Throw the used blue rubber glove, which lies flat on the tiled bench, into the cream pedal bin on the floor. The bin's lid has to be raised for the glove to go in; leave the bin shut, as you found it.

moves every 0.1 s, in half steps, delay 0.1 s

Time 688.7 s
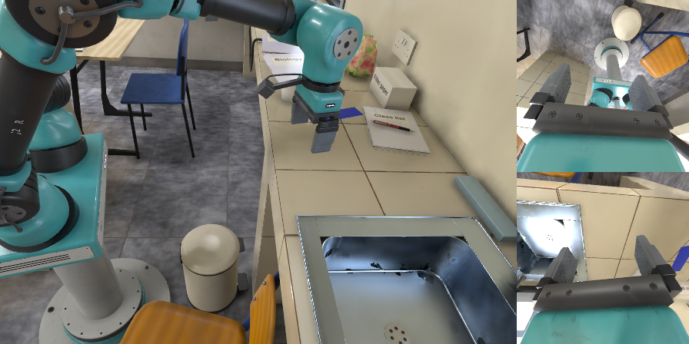C541 R537590384500600500470500595094 L469571509500600500532500405094

hold
R502502504502504501500 L503512500497500500500
R505504514503508502500 L507528498494502501497
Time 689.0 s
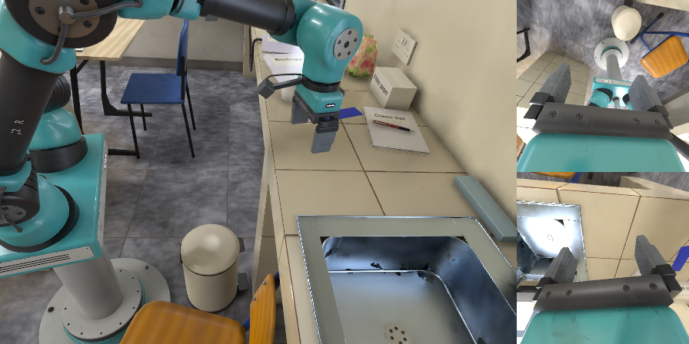C541 R537590384500600500470500595094 L469571509500600500532500405094

R509506524505516504500 L512552494489502502500
R510508533507524508500 L515574494483502500497
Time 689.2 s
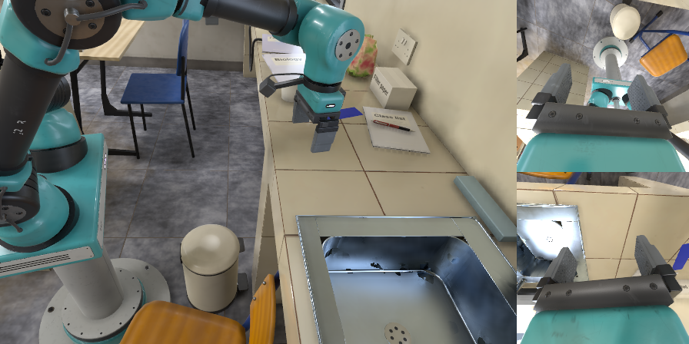C541 R538591386499600502474498596094 L470575509500600497531497405091

R513510542508530509500 L518592493480502500500
R515512546510532510500 L517600490477502500500
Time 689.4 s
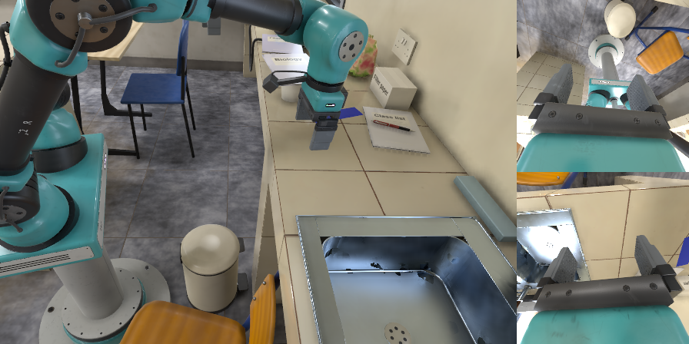C541 R539592390496600505484495599094 L472584508500599490530490405088

R517512548510532510500 L518604489477502500500
R518512549510532510500 L518606489477504500495
